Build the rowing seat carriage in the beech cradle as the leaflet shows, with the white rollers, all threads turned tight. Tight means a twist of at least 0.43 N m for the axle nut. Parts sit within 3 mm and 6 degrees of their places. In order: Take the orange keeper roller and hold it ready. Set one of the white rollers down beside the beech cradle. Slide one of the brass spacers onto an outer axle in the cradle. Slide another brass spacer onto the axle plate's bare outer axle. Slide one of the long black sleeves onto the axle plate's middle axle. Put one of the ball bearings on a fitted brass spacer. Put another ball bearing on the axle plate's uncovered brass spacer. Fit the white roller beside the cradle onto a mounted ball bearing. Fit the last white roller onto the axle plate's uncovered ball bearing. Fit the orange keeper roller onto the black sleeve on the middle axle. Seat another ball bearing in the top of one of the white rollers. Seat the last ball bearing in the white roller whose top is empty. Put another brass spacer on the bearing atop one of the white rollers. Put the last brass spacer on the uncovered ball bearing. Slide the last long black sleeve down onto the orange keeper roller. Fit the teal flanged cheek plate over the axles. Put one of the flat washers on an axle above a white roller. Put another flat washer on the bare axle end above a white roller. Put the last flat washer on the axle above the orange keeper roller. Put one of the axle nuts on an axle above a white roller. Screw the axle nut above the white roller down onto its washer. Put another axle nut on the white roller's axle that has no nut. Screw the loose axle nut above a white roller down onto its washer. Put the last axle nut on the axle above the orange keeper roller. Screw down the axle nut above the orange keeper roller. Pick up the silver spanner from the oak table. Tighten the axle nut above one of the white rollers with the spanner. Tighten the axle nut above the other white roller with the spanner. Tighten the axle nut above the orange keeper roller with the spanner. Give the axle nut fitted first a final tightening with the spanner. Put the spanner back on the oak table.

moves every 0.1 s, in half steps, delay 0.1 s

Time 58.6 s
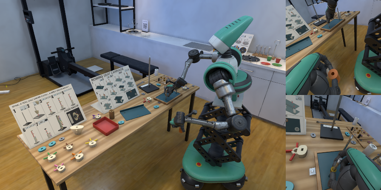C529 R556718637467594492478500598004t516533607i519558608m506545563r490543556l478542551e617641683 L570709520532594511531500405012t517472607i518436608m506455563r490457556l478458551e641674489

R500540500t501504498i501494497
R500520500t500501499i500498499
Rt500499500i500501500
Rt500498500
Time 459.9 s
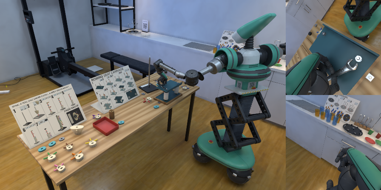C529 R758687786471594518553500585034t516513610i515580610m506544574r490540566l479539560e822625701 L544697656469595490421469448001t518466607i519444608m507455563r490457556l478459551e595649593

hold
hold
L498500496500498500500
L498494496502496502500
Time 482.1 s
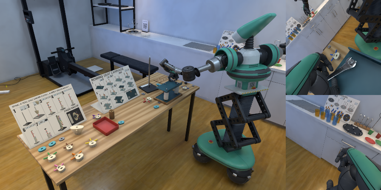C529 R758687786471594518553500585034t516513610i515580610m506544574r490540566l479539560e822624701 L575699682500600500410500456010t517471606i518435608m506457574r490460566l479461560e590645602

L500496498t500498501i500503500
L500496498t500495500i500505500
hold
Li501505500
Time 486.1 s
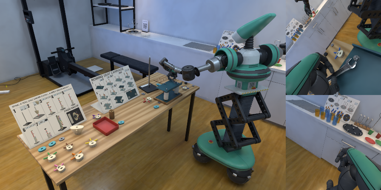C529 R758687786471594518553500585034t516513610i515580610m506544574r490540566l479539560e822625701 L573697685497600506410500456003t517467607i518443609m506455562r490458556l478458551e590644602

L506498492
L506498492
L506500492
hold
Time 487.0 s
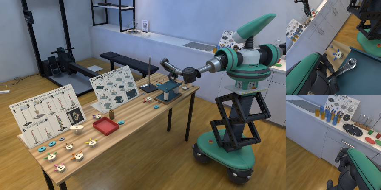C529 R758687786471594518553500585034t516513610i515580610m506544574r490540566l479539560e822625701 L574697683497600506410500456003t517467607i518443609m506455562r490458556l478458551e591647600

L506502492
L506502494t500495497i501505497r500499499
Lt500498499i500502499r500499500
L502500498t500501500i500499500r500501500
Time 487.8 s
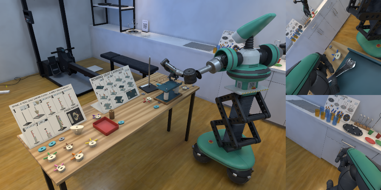C529 R758687786471594518553500585034t516513610i515580610m506544574r490540566l479539560e822625701 L575697681497600506410500456008t517470607i518439608m506455563r490459557l478459551e592649599

Lm500502508r500501507l501502506
L500502502498500500500t500499499i500499500m500501507l500501503
L495508514494498496500m500500505r500500504l500500503
L489512524488496492500m500499503r500500502l500500502
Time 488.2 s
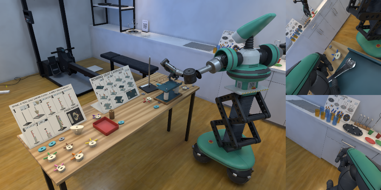C529 R758687785471594518553500585034t516513610i515580610m506544574r490540566l479539560e822625701 L575698682498600504410500456010t517471606i518435608m506457572r490460563l478460557e591647600

L487508518r500500502
Lr500500502e490472512
Lm500500501l501500501
hold
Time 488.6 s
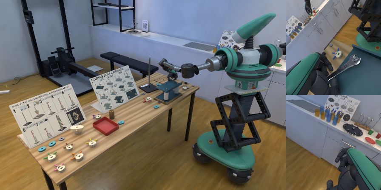C529 R757687786471594518553500585034t516513610i515580610m506544574r490540566l479539560e822625701 L573699684500600500411500455010t518471606i518435608m506456574r490460566l478460558e588640604

hold
L504500504500506500500l500501501
L508500504500512500500
L510500504500514500500e495492514
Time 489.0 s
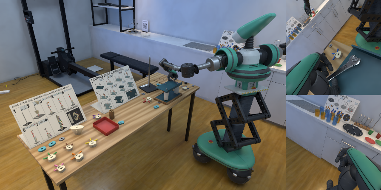C529 R758687786471594518553500585034t516513610i515580610m506544574r490540566l479539560e822625701 L574699685500600500410500457010t518471606i518435608m507457574r490460566l479461559e588639605

L510500504500514500500e498504510
L510500504500516500500e498508512
L510500504500516500500e498508512
L512500504500516500500
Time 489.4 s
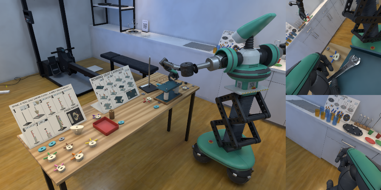C529 R757687786471594518553500585034t516513610i515580610m506544574r490540566l479539560e822625701 L576699685499600500405499468011t518472607i518435608m507457574r490460566l479461560e587639608

L500500500500496500500
L496500498t499498500e500494494
hold
hold
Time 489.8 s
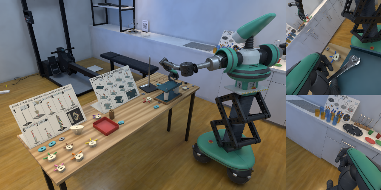C529 R758687786471594518553500585034t516513610i515580610m506544574r490540566l479539560e822625701 L576699685500600500406499467010t517471607i518435608m507457574r490460566l479461560e587639608

Lt500498500
hold
L502500500500502500500
L506500502500506500500t500499499
L510502504500510498500
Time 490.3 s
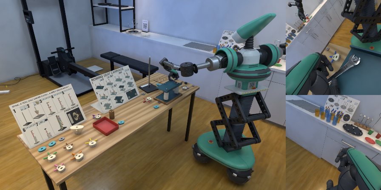C529 R758687786471594518553500585034t516513610i515580610m506544574r490540566l479539560e822625701 L576699685499600500405499468010t517471607i518435608m507457574r490460566l479461560e587639608

L510502506500512498500
L510502504500512500500t499497499
L510502504500508500500
hold
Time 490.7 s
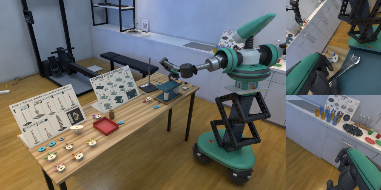C529 R757687785471594518553500585034t516513610i515580610m506544574r490540566l479539560e822625701 L577699686500600500403500475011t518472607i518435608m507457574r490460566l479461560e587642609

hold
Lt498496498
hold
Lt498495498
L504500502500498500500
L500500502500488500500
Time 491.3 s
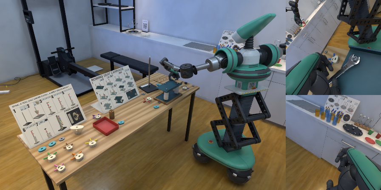C529 R757687785471594518553500585034t516513610i515580610m506544574r490540566l479539560e822625701 L577699686500600500403500475011t518472607i518435608m507457574r490460566l479461560e587642610

L496502500500480500500t498494498
L492502498500476500500e501478480
L490500496500478500500e503498484
L492500498500486500500
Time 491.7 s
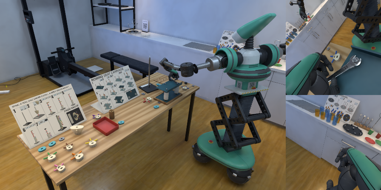C529 R758687786471594518553500585034t516513610i515580610m506544574r490540566l479539560e822625701 L575699685500600500408500461007t516468605i518435608m507457574r490460566l479461560e587639606

hold
Lt501500500
Lt501501500
L500498498t501502501
Lt501503501
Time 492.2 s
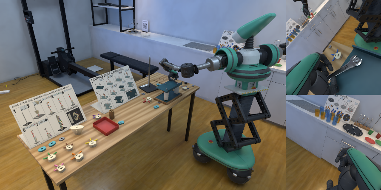C529 R758687786471594518553500585034t516513610i515580610m506544574r490540566l479539560e822625701 L575699685500600500409500459006t517467605i518435608m507457574r490460566l479461560e588640606

hold
Lt500502501
hold
L500500498
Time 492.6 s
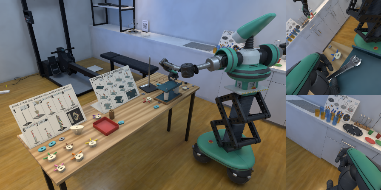C529 R758687786471594518553500585034t516513610i515580610m506544574r490540566l479539560e822625701 L575699685500600500409500459009t517470606i518435608m507457574r490460566l479461560e588640606

L502502492500498500500
L501502486500494500500t500501500
L501502482500494500500
L501502482500494500500
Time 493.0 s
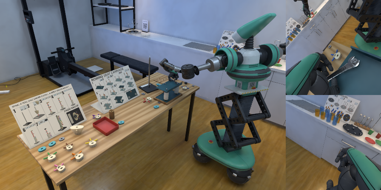C529 R758687786471594518553500585034t516513610i515580610m506544574r490540566l479539560e822625701 L575699683500600500410500456009t517470606i518435608m507457574r490460566l479461560e589643603

hold
R500500500 L500502496t501501501
hold
hold
Lt501502502
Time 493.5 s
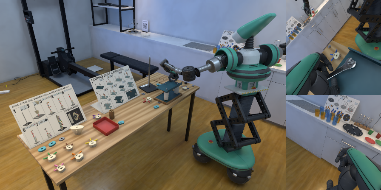C529 R758687786471594518553500585034t516513610i515580610m506544574r490540566l479539560e822625701 L575699682500600500411500455009t517470606i518435608m507457574r490460566l479461560e590645601

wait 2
L500500498500500498500
L500496498t500499501i500503500
Lt500496500i500505500
Lt500495500
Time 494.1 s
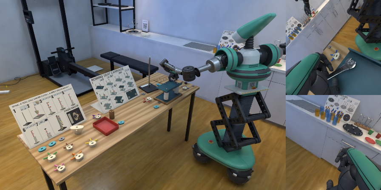C529 R757687786471594518553500585034t516513610i515580610m506544574r490540566l479539560e822625701 L575699681500600500411500455007t518470607i518438608m507457574r490460566l479461560e590645601

Li501505500
Li500500499
Lt500498500i500499500
Lt500502499i500501499
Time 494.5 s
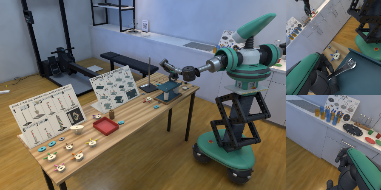C529 R758687786471594518553500585034t516513610i515580610m506544574r490540566l479539560e822625701 L575699681501600500411500455002t518466607i518440608m507457574r490460566l479461560e590645601

Lt500500498i501505499m500500498r500500499l500499499
Lt500498498i501506498m500500497r500500497l501500497
Lt500497498i501506498m500500497l501500497
Lt501494498i501506498m500500497r500500497l501499497
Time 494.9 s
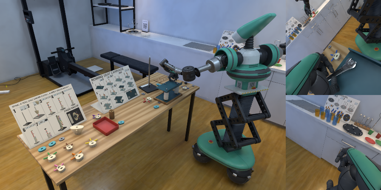C529 R758687786471594518553500585034t516513610i515580610m506544574r490540566l479539560e822625701 L575699682501600500411500455002t518467606i519442607m507457572r490460564l479461557e590645601

Lm500500497r500500497l501499497
Li501507497m500500497r500500497
Lt500494497m500500497r500500497l500500498
Lm500500497r500500497l500500498
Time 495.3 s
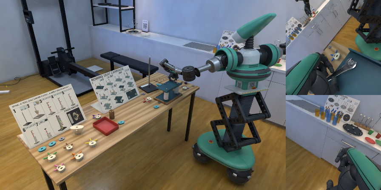C529 R758687786471594518553500585034t516513610i515580610m506544574r490540566l479539560e822625701 L575699682501600500411500455002t518467606i519442608m507456568r490460560l479460554e590645601

hold
L496498502m500500497r500499497l500499498
L494496504
L490496510
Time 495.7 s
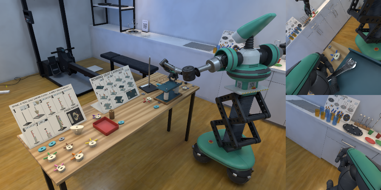C529 R758687786471594518553500585034t516513610i515580610m506544574r490540566l479539560e822625701 L575698682501600500411500455002t518467607i518442608m507456565r490459557l479459552e590644602

L488498512500500502500m500499498r499499499l500499499
L489498514
L488498512
L490498508r500498499
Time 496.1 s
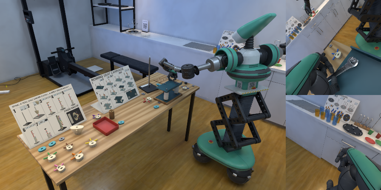C529 R758687786471594518553500585034t516513610i515580610m506544574r490540566l479539560e822625701 L573698684500600500411500455000t518464605i519446606m507455563r490458556l478458551e588640605

Lt500496498i501504498
Lt500497500i500502500
Lt500499503i500501503m500501512r500503510l501503509
Lt500499503
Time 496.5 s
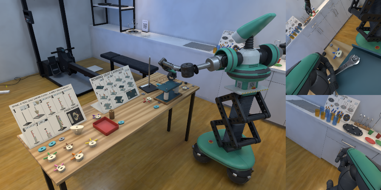C529 R758687786471594518553500585034t516513610i515580610m506544574r490540566l479539560e822625701 L572698685500600500411500455000t518461605i519448606m507456565r490458557l479459552e588639605

Lt500497501
Lt500499500l500500502
Lt500499499i500501499m499500500
Lt500503500i499496500
Lt500507500i498490500
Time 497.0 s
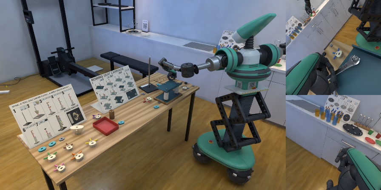C529 R758687786471594518553500585034t516513610i515580610m506544574r490540566l479539560e822625701 L572698685500600500411500455000t517461607i519448607m506457574r490460566l479461560e588639605

Lt500510501i498487500
Li498489500
Lt500504500i499492501
Lt500501499i500497500
